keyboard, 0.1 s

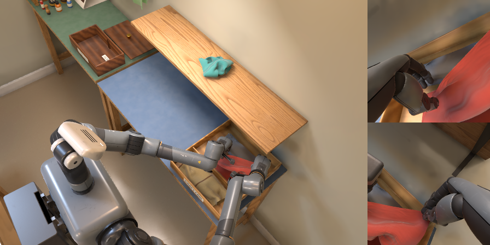R 394 1271 658, 16 91 37, 48 -40 78, 0, tips 16 43 124, 24 50 124, 6 51 126, -13 47 121. L 270 1363 768, 8 100 3, -47 7 -88, 30, tips 16 -24 124, 26 -70 124, 6 -70 125, -15 -70 121. Base. Camera 2259, 4 82 57, 100 -5 0

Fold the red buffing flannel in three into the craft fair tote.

L> d1 f4 q1
